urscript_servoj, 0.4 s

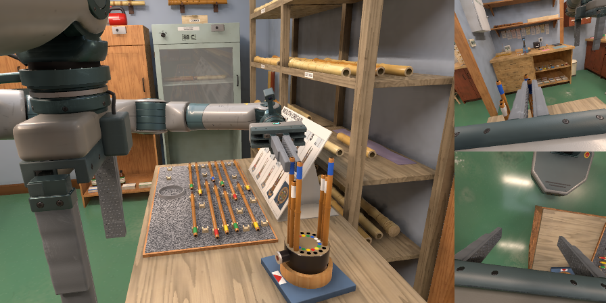R joints 111 50 -88 123 -68 97 -105, 468 -231 278, 0 0 -100, 0 100 0, 128. L joints 80 25 -76 50 -24 72 -85, 770 33 267, -8 -98 -17, -100 9 0, 9. Torso joints 616. Base. Camera 567 -526 489, 13 94 -31, 99 -14 -3
servoj([1.9455, 0.8660, -1.5364, 2.1541, -1.1911, 1.6991, -1.8241]) # right
rq_move(0) # right
servoj([1.4023, 0.4399, -1.3286, 0.8756, -0.4148, 1.2530, -1.4901]) # left
rq_move(238) # left
set_torso([0.616])
set_base([0.000, 0.000, 0.0000])

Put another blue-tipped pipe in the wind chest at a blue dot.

servoj([1.4016, 0.4393, -1.3285, 0.8740, -0.4150, 1.2543, -1.4905]) # left
rq_move(208) # left
